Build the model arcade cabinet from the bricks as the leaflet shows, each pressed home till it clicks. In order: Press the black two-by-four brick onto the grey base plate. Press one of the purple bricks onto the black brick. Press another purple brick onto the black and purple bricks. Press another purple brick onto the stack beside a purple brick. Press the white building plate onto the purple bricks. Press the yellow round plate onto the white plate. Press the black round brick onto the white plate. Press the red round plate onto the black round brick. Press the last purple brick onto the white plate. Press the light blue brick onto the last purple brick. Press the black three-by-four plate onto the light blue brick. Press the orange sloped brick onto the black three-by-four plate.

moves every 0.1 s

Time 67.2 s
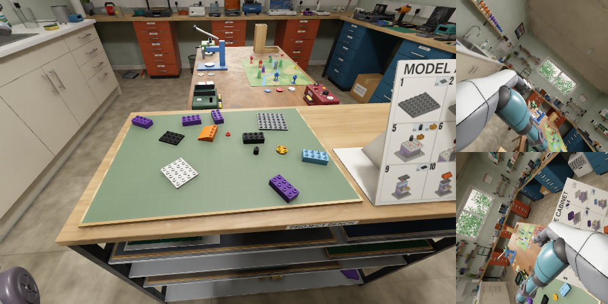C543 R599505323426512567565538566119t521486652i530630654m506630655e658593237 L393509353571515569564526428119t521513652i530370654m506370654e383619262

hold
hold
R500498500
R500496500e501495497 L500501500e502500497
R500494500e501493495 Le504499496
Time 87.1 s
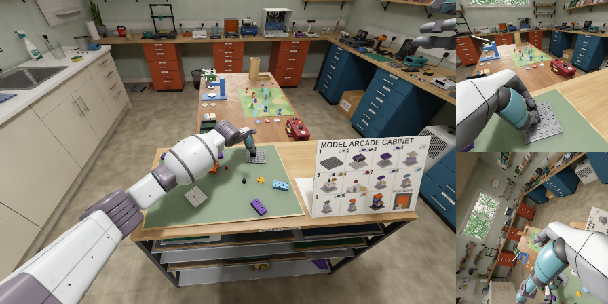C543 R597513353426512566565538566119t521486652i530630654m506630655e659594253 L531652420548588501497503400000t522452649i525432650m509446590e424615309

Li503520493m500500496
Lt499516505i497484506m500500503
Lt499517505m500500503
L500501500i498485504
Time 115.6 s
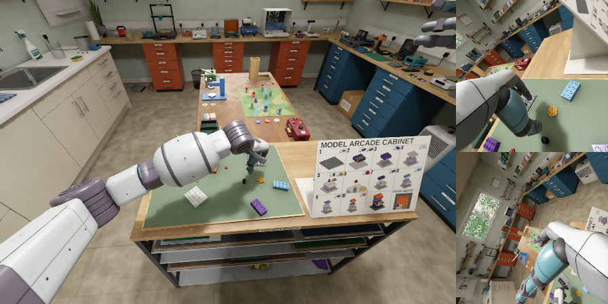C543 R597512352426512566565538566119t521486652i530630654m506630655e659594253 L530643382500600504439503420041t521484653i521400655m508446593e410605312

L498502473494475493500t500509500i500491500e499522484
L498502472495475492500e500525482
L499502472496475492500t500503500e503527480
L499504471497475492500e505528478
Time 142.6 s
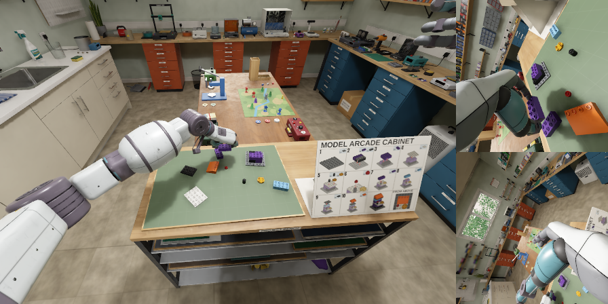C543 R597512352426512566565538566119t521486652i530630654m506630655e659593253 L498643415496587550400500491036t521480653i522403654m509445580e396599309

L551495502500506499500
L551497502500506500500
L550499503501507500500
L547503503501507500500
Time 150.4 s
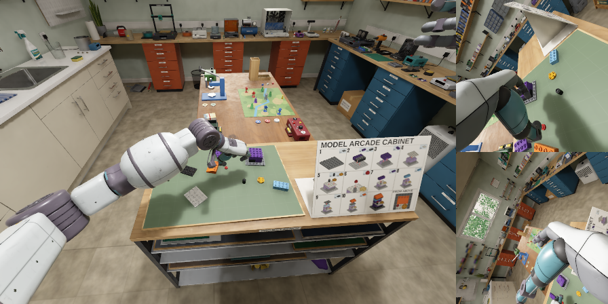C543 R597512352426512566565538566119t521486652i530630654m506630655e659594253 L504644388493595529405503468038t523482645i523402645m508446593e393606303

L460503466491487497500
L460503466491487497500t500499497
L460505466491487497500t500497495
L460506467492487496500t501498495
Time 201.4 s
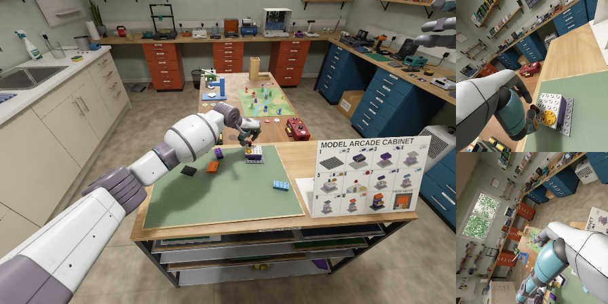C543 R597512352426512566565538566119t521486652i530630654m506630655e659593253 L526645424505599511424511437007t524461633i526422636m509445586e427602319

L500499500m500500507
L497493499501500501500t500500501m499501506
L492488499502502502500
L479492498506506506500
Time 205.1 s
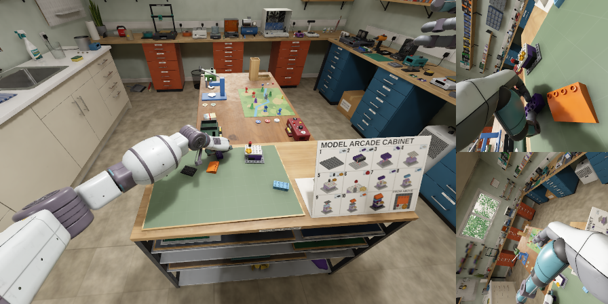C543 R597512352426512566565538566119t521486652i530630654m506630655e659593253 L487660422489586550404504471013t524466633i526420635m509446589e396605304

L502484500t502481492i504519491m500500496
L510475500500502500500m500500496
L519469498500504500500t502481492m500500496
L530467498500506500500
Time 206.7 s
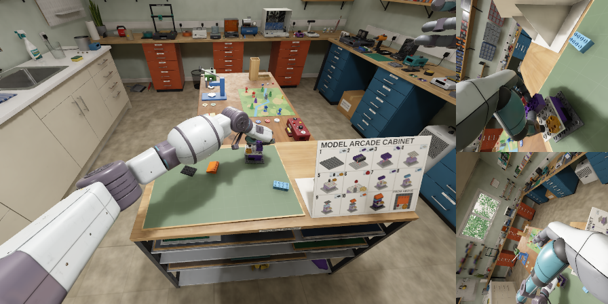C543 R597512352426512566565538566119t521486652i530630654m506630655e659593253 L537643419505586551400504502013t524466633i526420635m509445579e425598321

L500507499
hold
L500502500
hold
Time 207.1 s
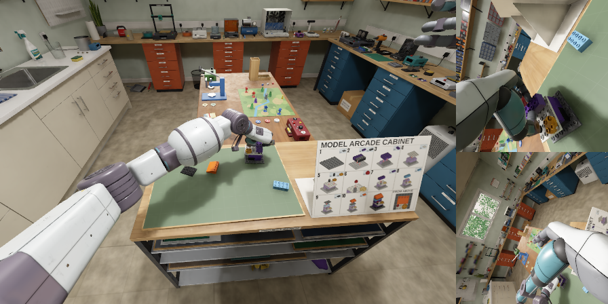C543 R597512352426512566565538566119t521486652i530630654m506630655e659593253 L537645419505586551400504502013t524466633i526420635m509445579e425599320

L500501500
hold
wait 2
L500502501
L499504501499499500500
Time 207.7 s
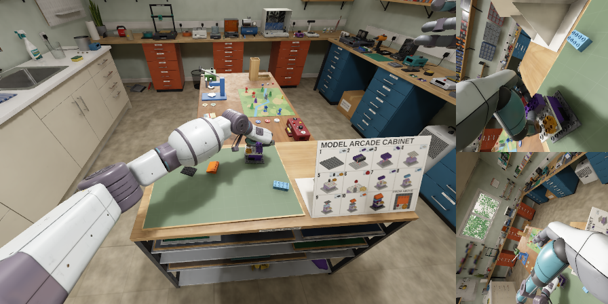C543 R597512352426512566565538566119t521486652i530630654m506630655e659593253 L537646419505586551400505502013t524466633i526420635m509445579e425599320

L499504500e500498501
L500503500
L500502500
L500505499
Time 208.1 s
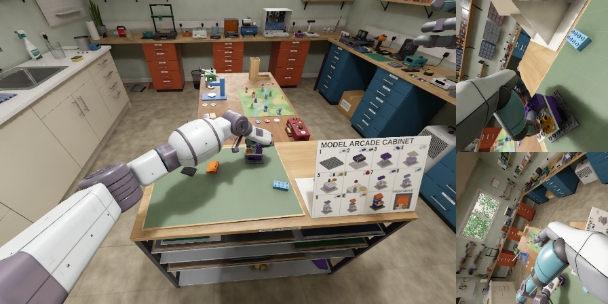C543 R597512353426512566565538566119t521486652i530630654m506630655e659594253 L537647419504586550400505501013t524466633i526420635m509445579e425599321

L500505500
L500507500
L500510500
L500513500
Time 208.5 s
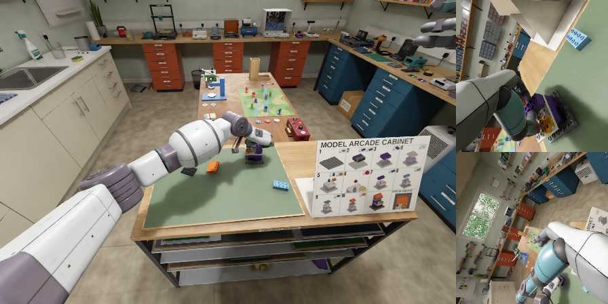C543 R597512353426512566565538566119t521486652i530630654m506630655e659594254 L537648420505586551400505501013t524466633i526420635m509445579e426600321

L500516500
L500516501
L500516501
hold
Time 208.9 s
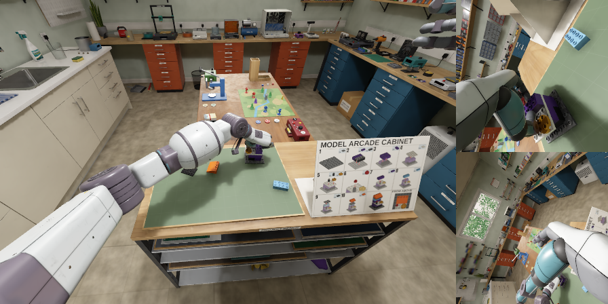C543 R597512353426512566565538566119t521486652i530630654m506630655e659594254 L537649420505586551400505501013t522465632i526419635m509445579e426600321

hold
hold
L500510501t503486495i503516493
L500506501500500500500t501495499i501506498
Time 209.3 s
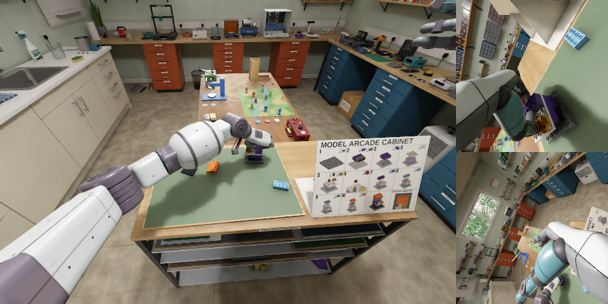C543 R597512353426512566565538566119t521486652i530630654m506630655e659594254 L537649419505586551400505501013t522465632i526419635m509445579e426600321

L499503501t500501500i500501500
L499500500i500499500
Lt500502500
L500499501i500499500
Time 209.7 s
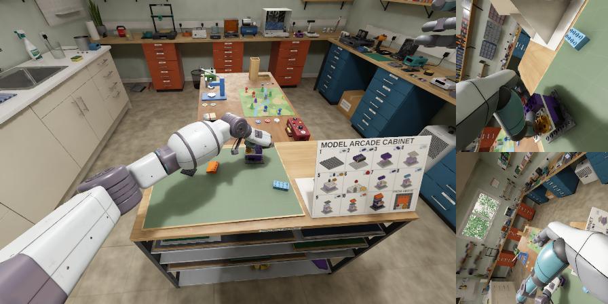C543 R597512352426512566565538566119t521486652i530630654m506630655e659593253 L537649418505586551400505501016t522467632i526417636m509445579e425600319

Lt500504501i499497500
Lt501506500i499494499m500501504
Lt502505500m500500507
Lt502501501i500498500m500500507
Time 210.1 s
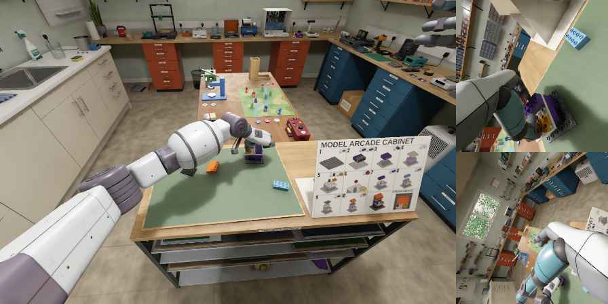C543 R597512352426512566565538566119t521486652i530630654m506630655e659593253 L537648419505586551400505501024t523473632i525412635m509445584e425600320

Lm500500508
Lm500501506
L500496499t501499500m500500505
L500488499
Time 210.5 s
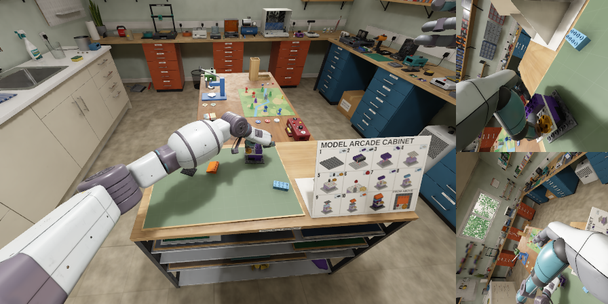C543 R597512352426512566565538566119t521486652i530630654m506630655e659593253 L537647419505586551400505501022t524471634i525412635m509446592e425600320

L501482496500504500500
L503482489500513500500
L506487482499521500500t500504500i499497500
L508493478499525500500
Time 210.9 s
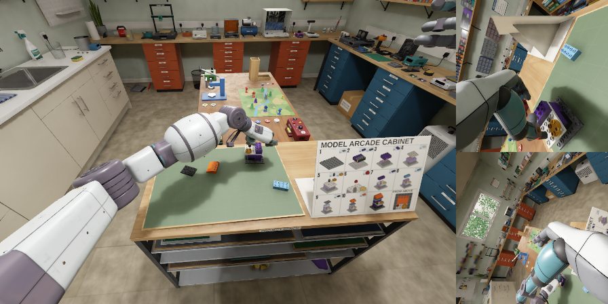C543 R597512352426512566565538566119t521486652i530630654m506630655e659593253 L539640413515586549403505522025t524473633i525411635m509445592e423597321

L510498476499526500500
L510501475499527500500
L510503475499527500500e514498504
L511504475499526500500
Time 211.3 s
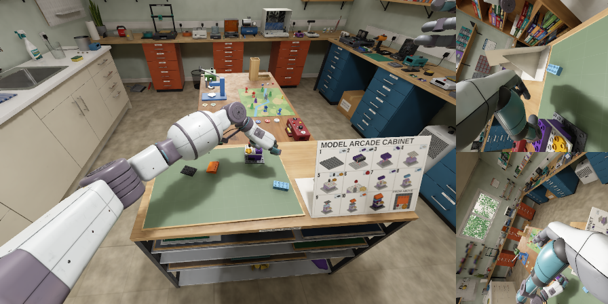C543 R597512352426512566565538566119t521486652i530630654m506630655e659593253 L544640402533586539418505557027t524475633i525409635m509445592e427597322

L511505475499526500500
L511506474499527501500
L512507474499527501500
L512507475499526501500
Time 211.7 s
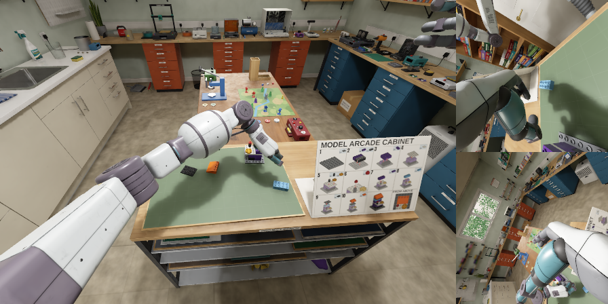C543 R597512352426512567565538566119t521486652i530630654m506630655e659593253 L549642391545586524446505584027t524475633i525409635m509445592e436596324

L512509475499526501500
L512509475499527501500e532490507
L512510476499527501500e533489506
L512511476500526501500e534485507
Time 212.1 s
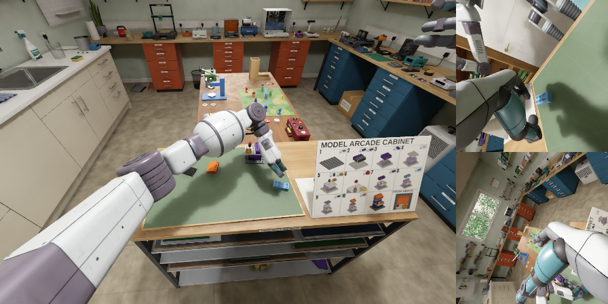C543 R597512352426512567565538566119t521486652i530630654m506630655e659593253 L554646380550586505482505598027t524475633i525409635m509445592e448593326

L513513476500526501500e534479508
L512514478500526501500e536475508
L509516482500522502500e534481505
L506512489500514501500e525488502
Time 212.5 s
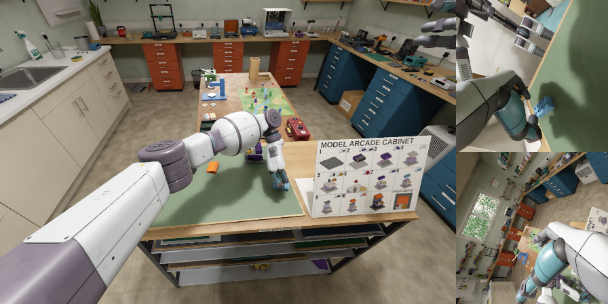C543 R597512352426512567565538566119t521486652i530630654m506630655e659593253 L558652370548587488516504599027t524475633i525409635m509445592e462585329

L503509494500508501500e516494500
L501507497500505501500
L501505498
L501502499500501500500
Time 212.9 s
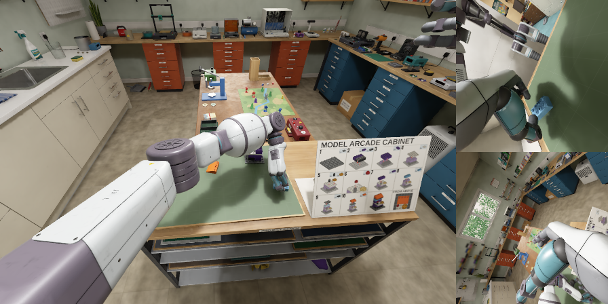C543 R597512352426512566565538566119t521486652i530630654m506630655e659593253 L559655369547587485522505597027t524475633i525409635m509445592e467584328

hold
hold
hold
hold
L500506500
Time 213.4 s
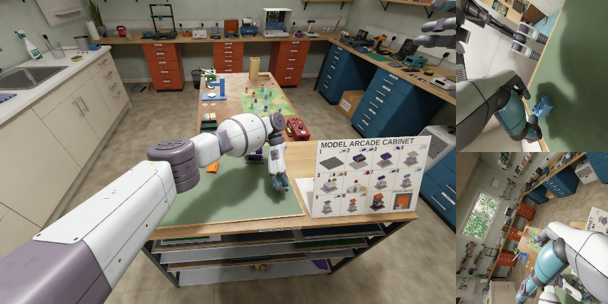C543 R597512352426512566565538566119t521486652i530630654m506630655e659593253 L559655369547587485522505597027t524475633i525409635m509445592e467584328

L500512500
L500514500
L501511500t500498500i500502500
L501507500t500495500i501505500
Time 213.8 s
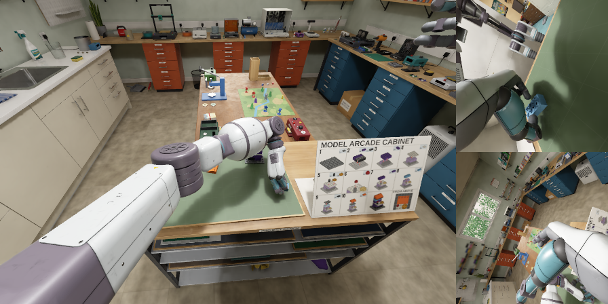C543 R597512352426512566565538566119t521486652i530630654m506630655e659593253 L559660369547587485523505597026t524474633i525410635m509445592e469586327

L500505500t500495500i501505500
Lt500496500i501505500
Lt500497500i501505500
Li500505500
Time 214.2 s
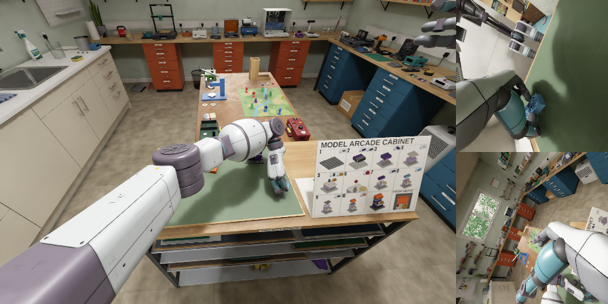C543 R597512352426512566565538566119t521486652i530630654m506630655e659593253 L559661369547587485522505597018t524469633i526416635m509445592e470587327

Lt500498500i500505500
Lt500497500i501505500
Lt500498499i501503499
Lt501491496i502510495m500500497
Lt502484493i503516491m500501496
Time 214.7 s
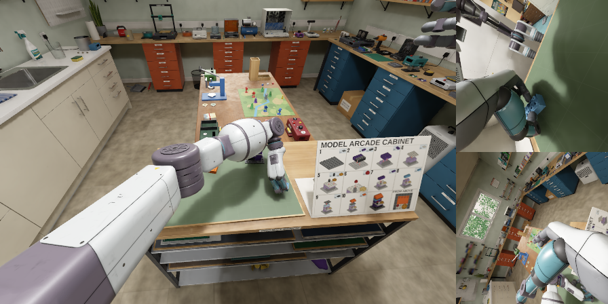C543 R597512352426512566565538566119t521486652i530630654m506630655e659593253 L559661369547587485522505597014t524467633i526420635m509445592e470587327

L500499500t502482493i503518491
L500493500t501480492i503520490m500500496
L499486502500498500500m500500496
L495480508500490500500t502480491m500500496e476493506
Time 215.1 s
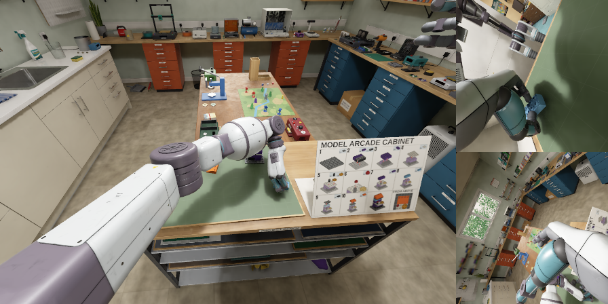C543 R597512352426512566565538566119t521486652i530630654m506630655e659593253 L559658369547587486521505598013t524466634i526420635m509446586e468586327

L491479514500481500500t502480491m500500496e462495507
L489479520500476500500e457498505
L488482522499474499500m500500496e458501502
L488484523500474499500e459501501
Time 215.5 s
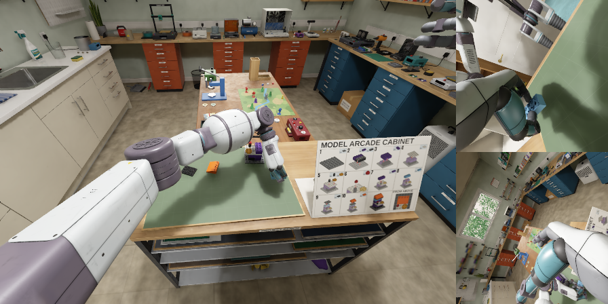C543 R597512352426512566565538566119t521486652i530630654m506630655e659594253 L555649377548587501489505599013t525466634i526420636m509446582e452584330

L489485524500474500500m500499497e462500499
L489486524500474499500e465501498
L489487525500474499500e466500497
L489489525500474499500e468498497
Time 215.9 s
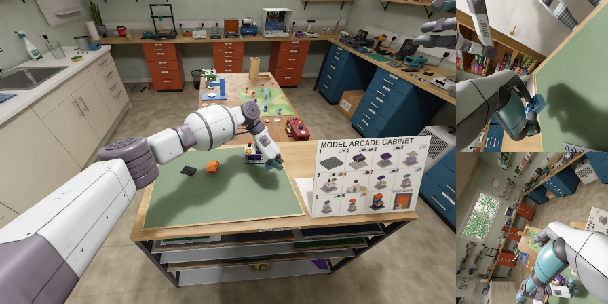C543 R597512353426512566565538566119t521486652i530630654m506630655e659594253 L550643389544588519453504588013t525466634i526420636m509445579e437584329

L489490525500474499500e470497497
L489490525500474499500e472496497
L490491525500474499500e475494497
L490492525501474500500
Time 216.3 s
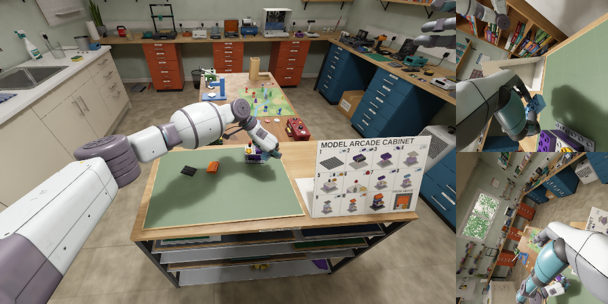C543 R597512352426512566565538566119t521486652i530630654m506630655e659594253 L545639400534588534423505564013t525466634i526420636m509445579e426581329

L490492526501474500500
L491494525501474499500
L491497524501474499500
L491499524501473500500e491479504
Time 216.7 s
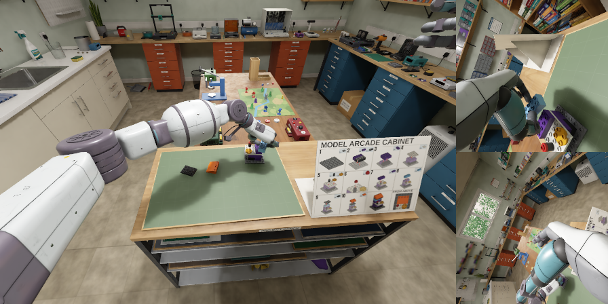C543 R597512353426512566565538566119t521486652i530630654m506630655e659594253 L541637411519587545405505530013t525466634i526420636m509445579e420576329

L492502522501475500500e496477505
L495506515501483500500e500487504
L498509508501490500500e501497502
L499509504501495500500e501500501
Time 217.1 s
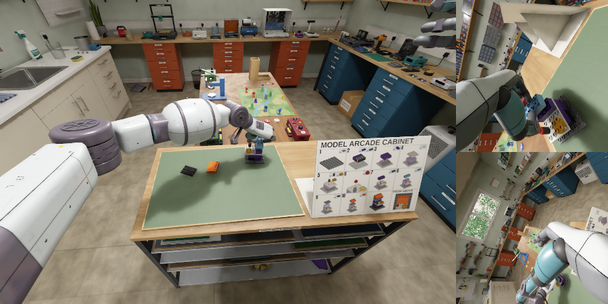C543 R597512352426512566565538566119t521486652i530630654m506630655e659593253 L538639418506587548400505504013t525466634i526420636m509445579e419571330

L499505503501497500500
hold
L500502500500499500500
hold
